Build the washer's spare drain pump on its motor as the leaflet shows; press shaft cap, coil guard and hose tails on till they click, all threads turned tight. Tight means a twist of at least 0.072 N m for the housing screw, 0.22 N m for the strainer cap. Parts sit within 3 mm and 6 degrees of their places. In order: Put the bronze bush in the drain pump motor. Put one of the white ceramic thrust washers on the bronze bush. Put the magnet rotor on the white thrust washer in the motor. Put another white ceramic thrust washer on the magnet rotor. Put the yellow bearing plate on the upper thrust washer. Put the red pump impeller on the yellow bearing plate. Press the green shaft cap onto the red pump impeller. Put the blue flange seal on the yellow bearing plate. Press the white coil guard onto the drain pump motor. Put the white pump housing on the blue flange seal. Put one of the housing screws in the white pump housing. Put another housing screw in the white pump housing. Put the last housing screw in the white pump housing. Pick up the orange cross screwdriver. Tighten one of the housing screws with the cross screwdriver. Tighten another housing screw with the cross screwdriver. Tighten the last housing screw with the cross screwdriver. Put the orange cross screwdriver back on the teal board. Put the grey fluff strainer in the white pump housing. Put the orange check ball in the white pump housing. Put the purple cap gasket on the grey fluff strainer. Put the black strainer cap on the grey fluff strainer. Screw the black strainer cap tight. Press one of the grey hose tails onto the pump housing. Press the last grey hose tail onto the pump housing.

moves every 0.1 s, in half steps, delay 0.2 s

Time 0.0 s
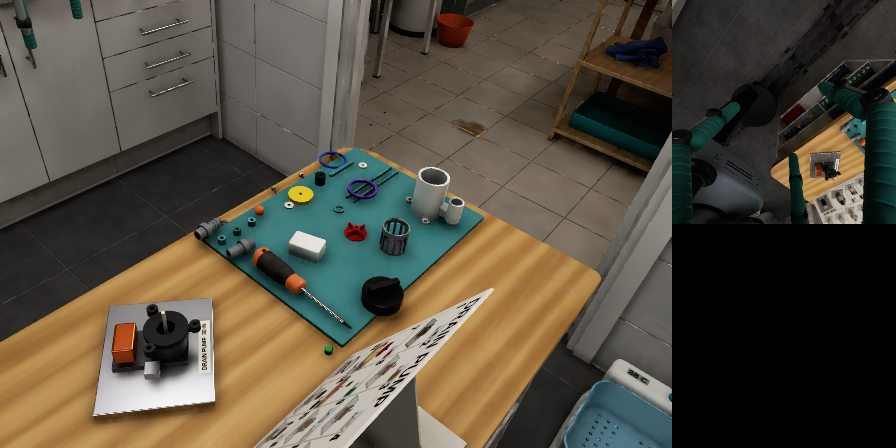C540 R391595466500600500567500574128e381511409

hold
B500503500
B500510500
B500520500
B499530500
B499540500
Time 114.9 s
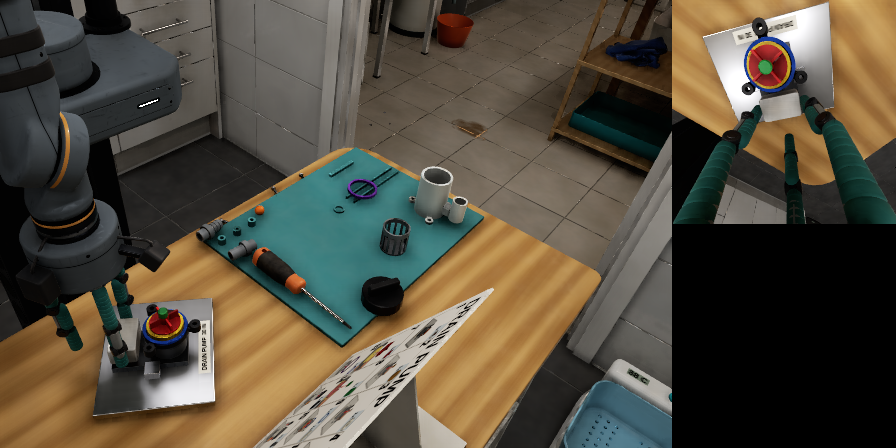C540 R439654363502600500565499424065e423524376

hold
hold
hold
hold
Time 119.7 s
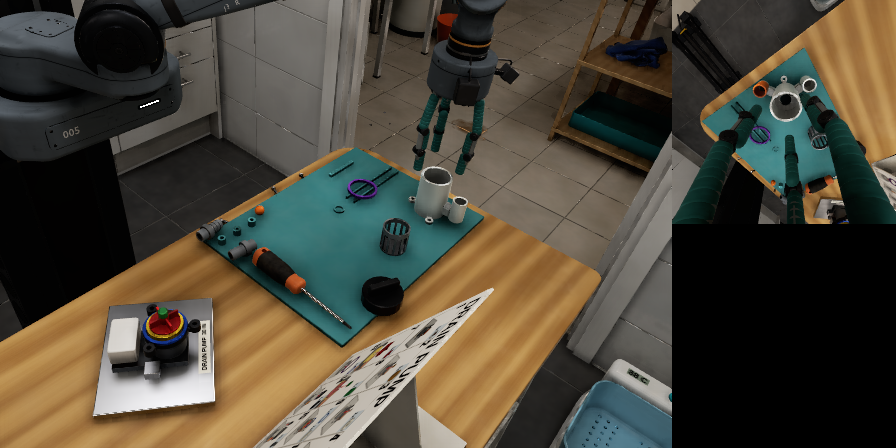C540 R559636455499600500585501447070e503551444

hold
hold
hold
hold
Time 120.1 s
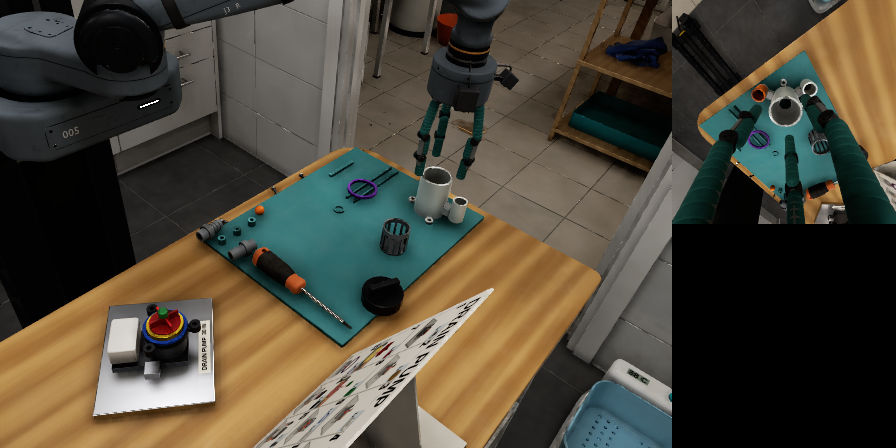C540 R560638455500600500585500447070e503552444

hold
R500510498
R502520494
R502526496
R502526498
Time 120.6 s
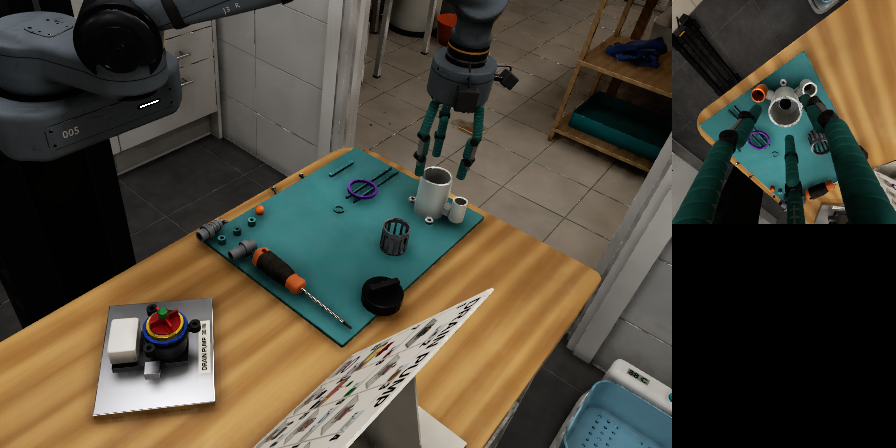C540 R560639454500600500585500447070e503552443

R500524500
R498524500
R500516502
R500510500
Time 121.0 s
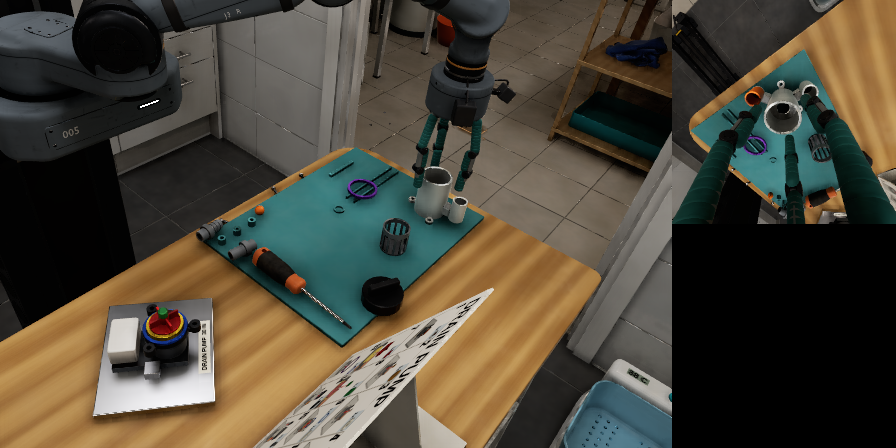C540 R560644454500600500585500447070e504555443

R500504500
R500502500498500500500
hold
R500500500500500500482
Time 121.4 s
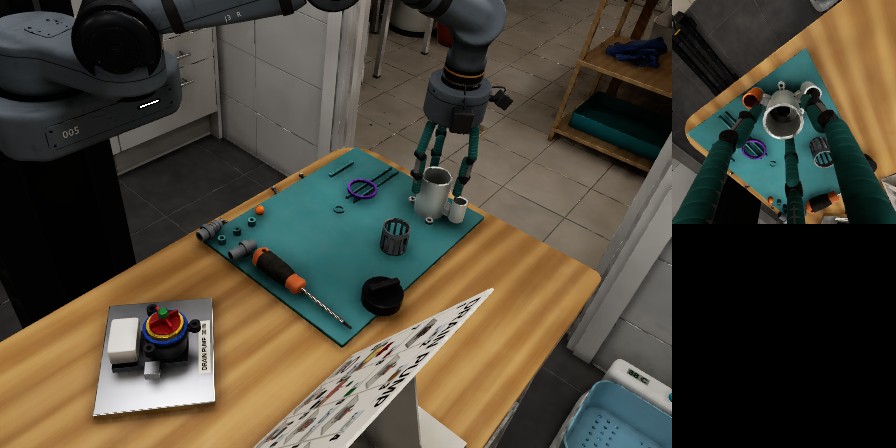C540 R560647454500600500585500447070e505556443

hold
hold
hold
hold
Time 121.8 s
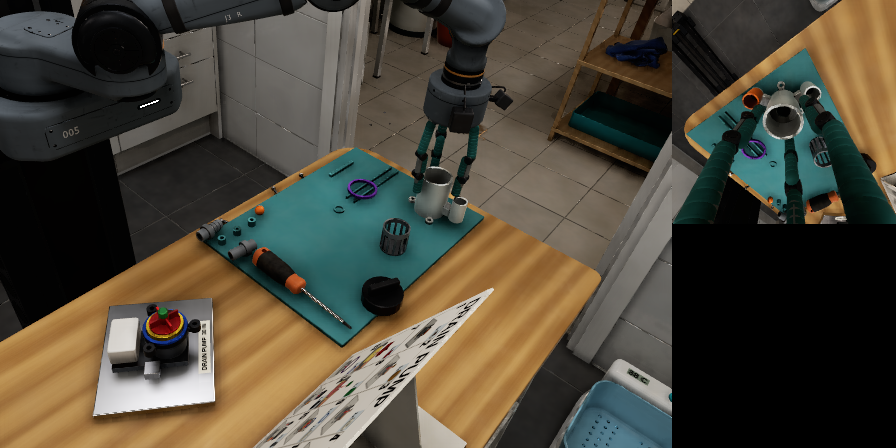C540 R560647454500600500585500447062e505556443

hold
hold
hold
hold
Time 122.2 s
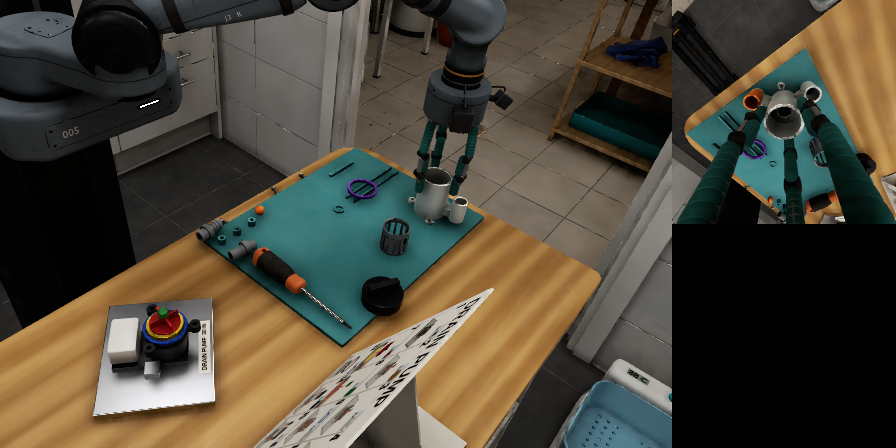C540 R560647454500600500585500447056e505556443

R500486500
R500470500
R500452500
R500438502
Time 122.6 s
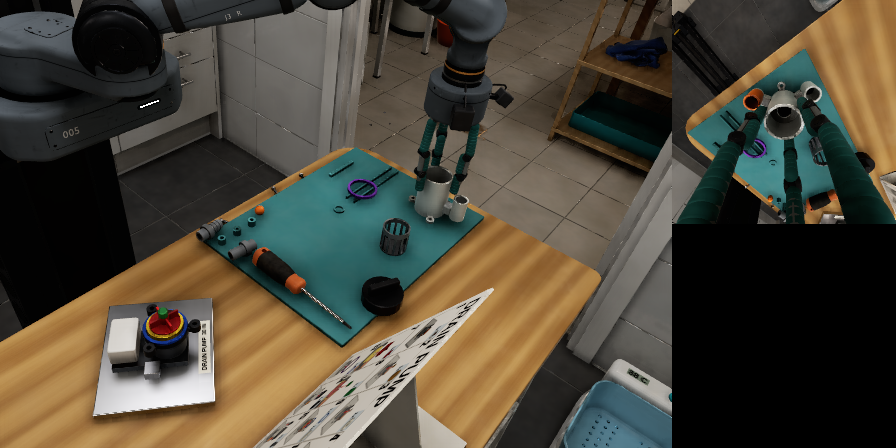C540 R560645454500600500585500447056e504556443

R500436502
R500444500
R500462500
R500476498
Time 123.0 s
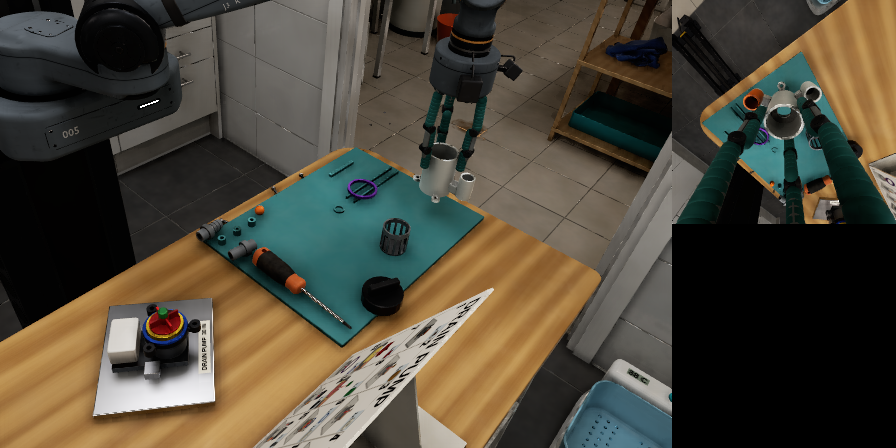C540 R560632454500600500585500447056e503549444

R500488500
hold
hold
hold
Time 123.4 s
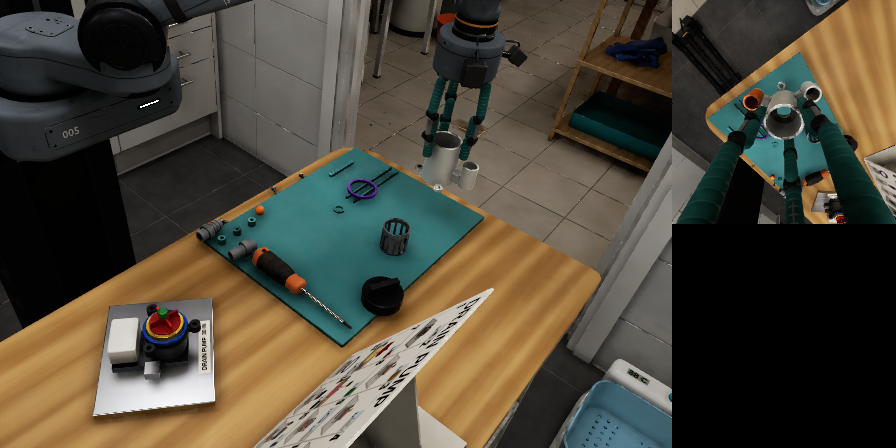C540 R560628454500600500585500447056e502547444

hold
B500494500
B501482500
B501468500
B500457500
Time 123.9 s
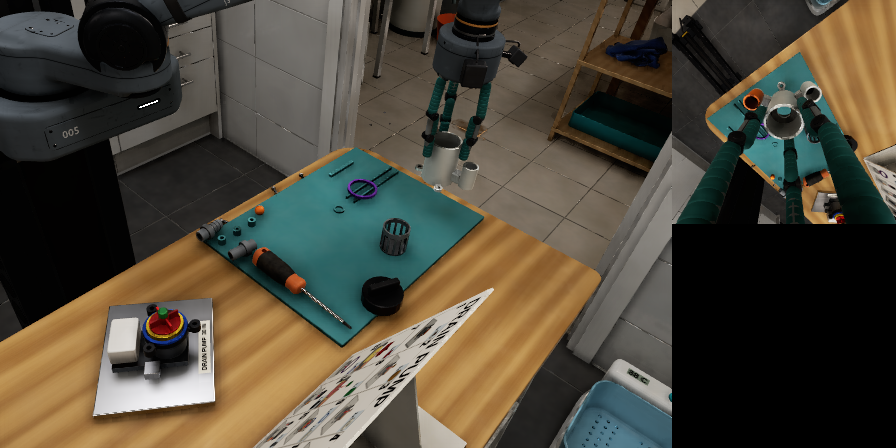C540 R560628454500600500585500447056e502547444

B501448500
B502442501
B501439501
B501440500
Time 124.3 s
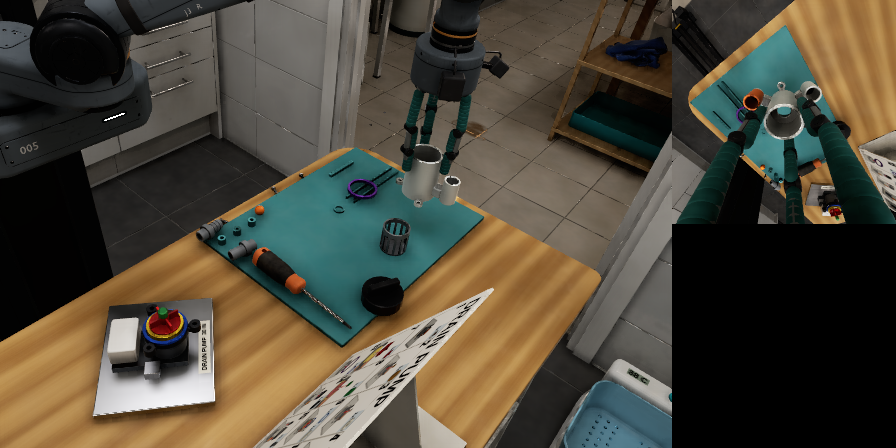C540 R548628440500600500585500447056e490547430

B501444500
B501451500
B501460500
B500472500
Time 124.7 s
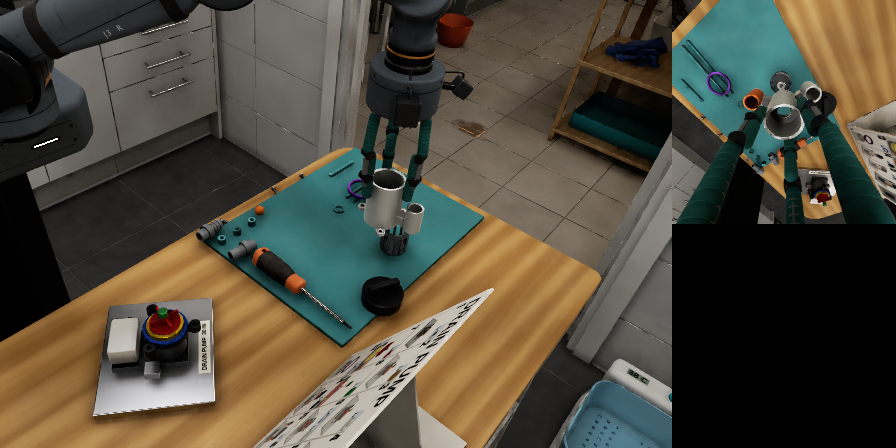C540 R531627420500600500585500447056e473547410

B500486500
R502500504
hold
hold
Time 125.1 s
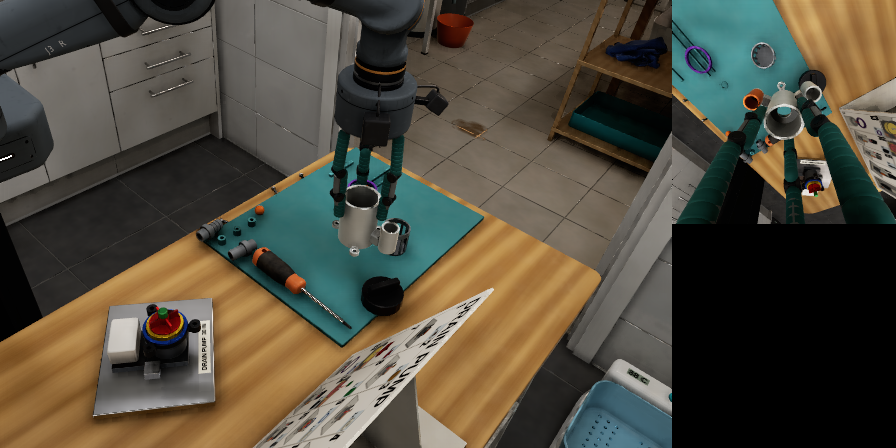C540 R522627409500600500585500447056e465547400

hold
hold
hold
hold
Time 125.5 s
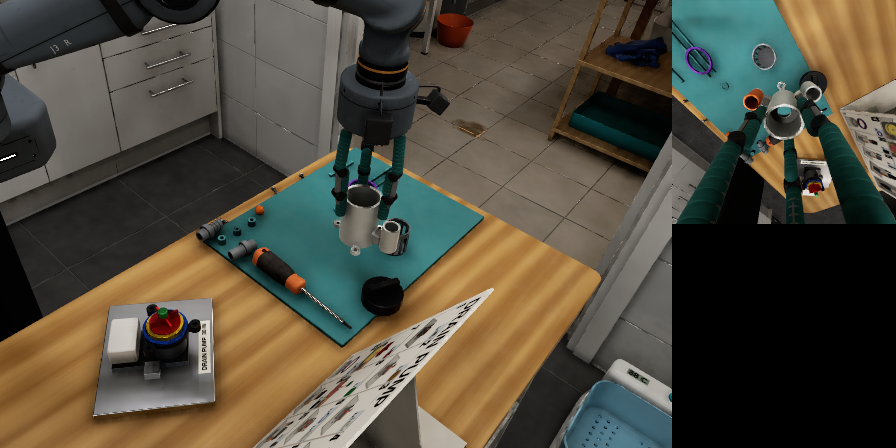C540 R522628410500600500585500447056e465547401

hold
hold
R484496488500502500500
R462490476500504500500
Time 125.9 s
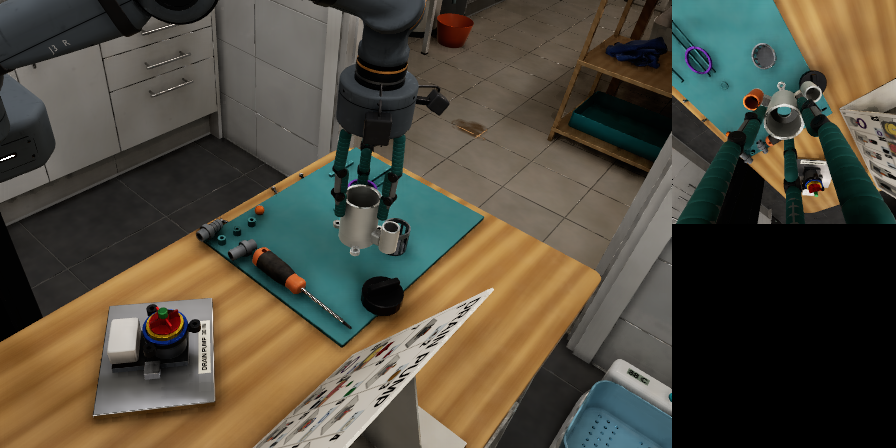C540 R522628410500600500585500447056e465547400

R436482458500506500500
R416476444502506500500
R402474435502508502500
R396474431500510504500
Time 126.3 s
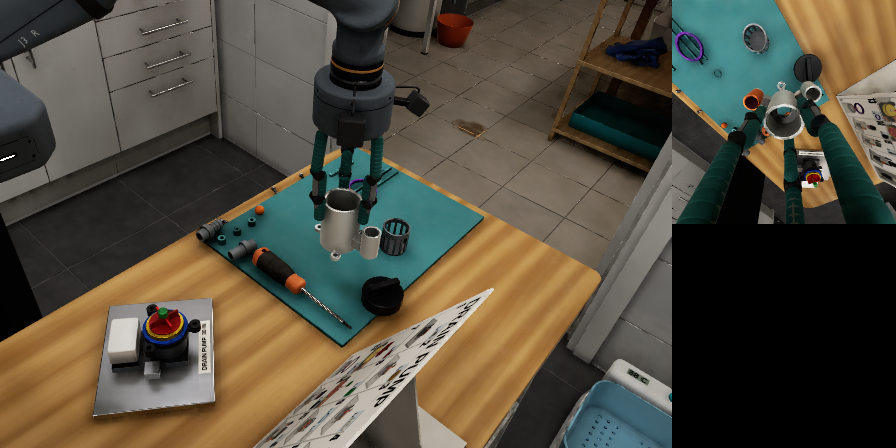C540 R512625404501600499583499445056e458539395

R396476431500510504500
R396476431500508504500
R396478429500508504500
R396480431500510504500
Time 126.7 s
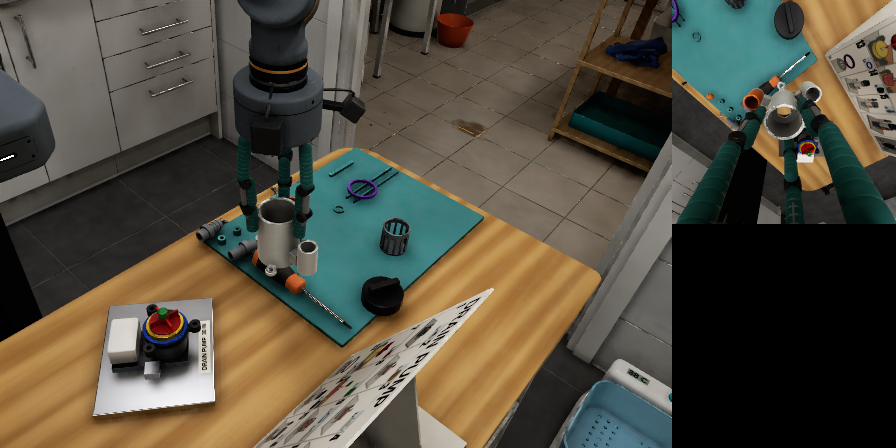C540 R490620389501600500579499439056e438524382

R398484433500510504500
R406490437500508504500
R424504450500506502500
R446516464500504502500
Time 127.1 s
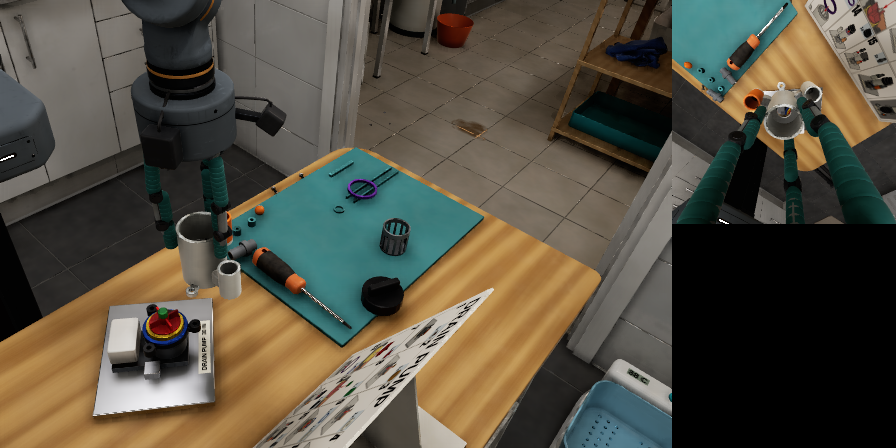C540 R467616374501600500575499434056e418514371

R472522480500504504500
R490524492
R498518498
hold
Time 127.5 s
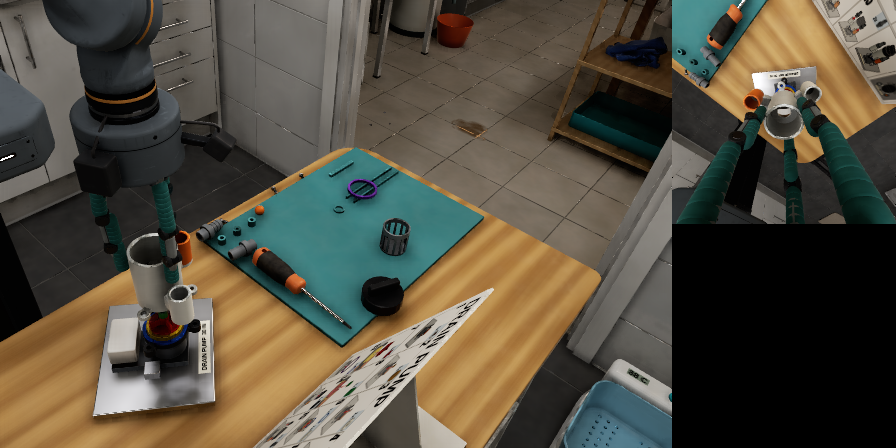C540 R457620367500600500573500431056e409512366

R500500498
hold
hold
hold
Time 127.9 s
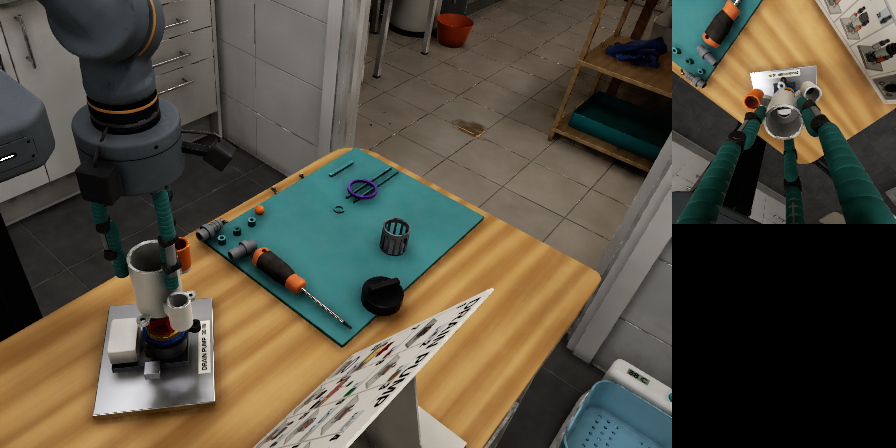C540 R457621367500600500573500431056e411512366

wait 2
R500504500500502498500
R500508500500504498500
R500510498
R502510498500504500500
